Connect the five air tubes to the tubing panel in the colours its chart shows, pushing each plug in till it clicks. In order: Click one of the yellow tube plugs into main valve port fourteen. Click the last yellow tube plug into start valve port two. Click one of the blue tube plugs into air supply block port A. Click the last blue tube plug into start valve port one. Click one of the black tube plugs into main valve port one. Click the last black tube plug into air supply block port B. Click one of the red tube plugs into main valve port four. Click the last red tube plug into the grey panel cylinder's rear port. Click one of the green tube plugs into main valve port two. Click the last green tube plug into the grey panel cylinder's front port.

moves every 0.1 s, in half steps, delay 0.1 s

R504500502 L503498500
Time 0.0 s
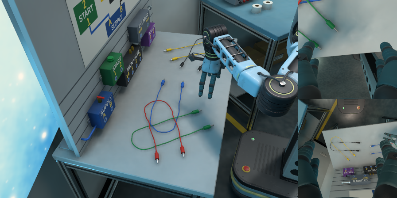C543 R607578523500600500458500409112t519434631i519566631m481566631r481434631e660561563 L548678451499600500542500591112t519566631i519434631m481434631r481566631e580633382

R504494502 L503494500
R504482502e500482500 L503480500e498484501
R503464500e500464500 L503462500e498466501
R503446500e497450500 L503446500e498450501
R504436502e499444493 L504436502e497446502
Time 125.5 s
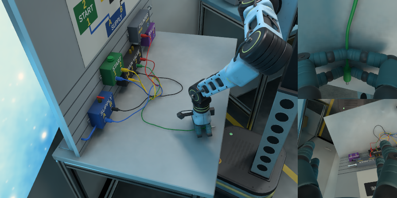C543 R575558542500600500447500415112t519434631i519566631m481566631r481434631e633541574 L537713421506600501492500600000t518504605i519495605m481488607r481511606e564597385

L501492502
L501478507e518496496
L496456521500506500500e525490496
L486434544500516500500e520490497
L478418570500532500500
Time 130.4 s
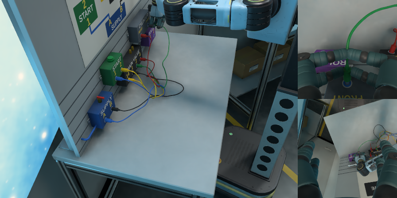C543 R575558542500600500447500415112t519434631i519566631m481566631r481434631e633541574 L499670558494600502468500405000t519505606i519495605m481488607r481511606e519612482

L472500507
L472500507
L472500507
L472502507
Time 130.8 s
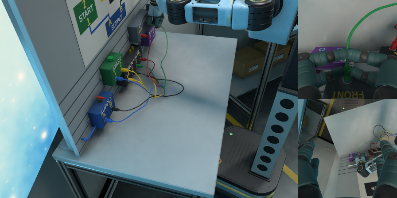C543 R577558542500600500447500415112t519434631i519566631m481566631r481434631e633541574 L497670559493600502468500405000t519505606i519495605m481488607r481511607e520612484

hold
hold
hold
hold
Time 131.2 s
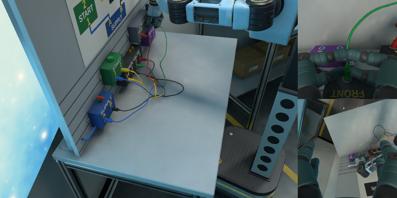C543 R577558541500600500447500415112t519434631i519566631m481566631r481434631e633541574 L496670559493600503468500405000t519505606i519495605m481488607r481512607e520612485

L487500503
L496500498
L502500496
L506500495
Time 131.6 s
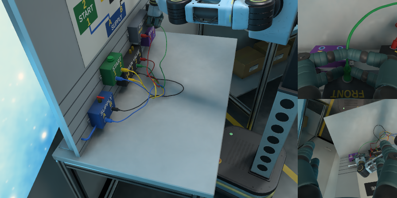C543 R576558542500600500447500415112t519434631i519566631m481566631r481434631e633541574 L496670559493600503468500405000t519505606i519495605m481488607r481511607e520612484

L508500494
hold
hold
hold
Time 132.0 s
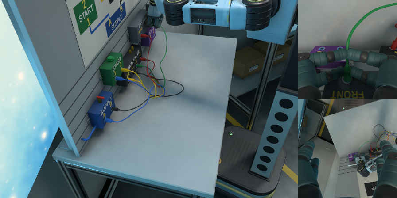C543 R575558542501600500447500415112t519434631i519566631m481566631r481434631e633541574 L497670559493600502468500405000t519505606i519495605m481488607r481511607e519612483

hold
L505500496m500523476r500477476
L503500498t500493494i500512488m500517485r500483485
L503498498t500509503i500494502m500501499r500500499
L505494496t500520506i500479506m500486504r500514504
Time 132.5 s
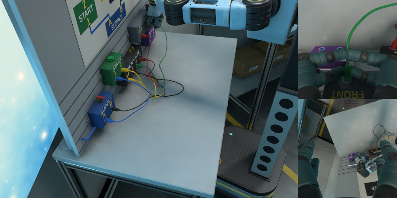C543 R575558542500600500447500415112t519434631i519566631m481566631r481434631e633541574 L497670559494600502468500405000t519505606i519495605m481488607r481512607e519612483

L517484492t500522506i500476507m500484505r500517505
L533472490t500518504i500476506m500483505r500517505e491484489
L559456482t500507501i500480503m500491502r500508502e485474474
L587440478m500497500e484470469
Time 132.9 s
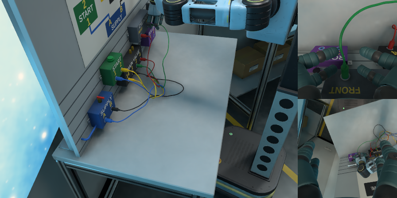C543 R574558542501600500447500415112t519434631i519566631m481566631r481434631e633541574 L499667558494600502468500405036t519528612i519475611m481473612r481527612e518611481

L604424467499500498500i500498500m500500499
L611420464i500500499
L610434462
L601454464r500499500
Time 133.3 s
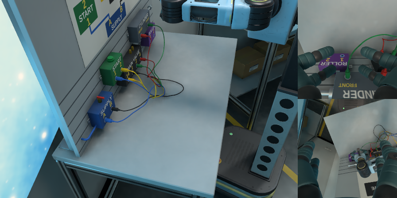C543 R576558542500600500447500415112t519434631i519566631m481566631r481434631e633541574 L516655553494600503468501405039t519528612i519472612m481473611r481528612e515606475

L582474472r500499500
L560486479r500499500
L536494487r500501500
L518498494r500501500
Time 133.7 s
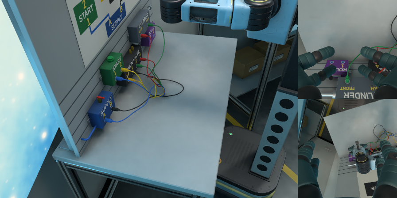C543 R575558542501600500447500415112t519434631i519566631m481566631r481434631e633541574 L529650548494600502468500405038t519528612i519473611m481473611r481527612e515604473

hold
hold
hold
hold
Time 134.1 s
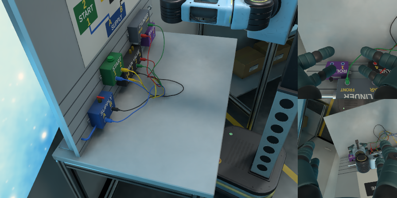C543 R575558542500600500447500415112t519434631i519566631m481566631r481434631e633541574 L530650548495600502468500405038t519528612i519473611m481473611r481528612e515604473

L503498498
hold
hold
hold
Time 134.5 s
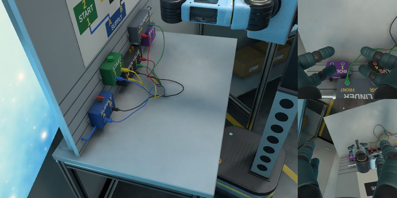C543 R575558542500600500447500415112t519434631i519566631m481566631r481434631e633541574 L531650548495600502468500405038t519528612i519473611m481473611r481528612e515604473

hold
hold
hold
hold
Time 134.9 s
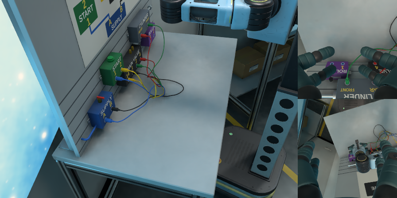C543 R575558542500600500447500415112t519434631i519566631m481566631r481434631e633541574 L531650548495600502468500405038t519528612i519473611m481473611r481528612e515604473

done
